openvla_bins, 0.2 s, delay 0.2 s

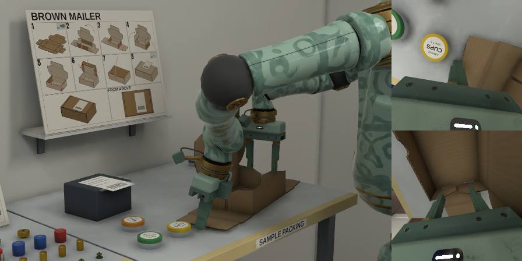R 178 93 1697, 0 98 19, -88 -9 46, 58. L 11 206 1404, -23 94 26, 44 -14 89, 0. Base. Camera 1280, 1 -98 -19

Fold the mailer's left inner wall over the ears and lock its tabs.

128 128 128 128 128 128 136 127 121 128 121 131 115 1 128 128 128
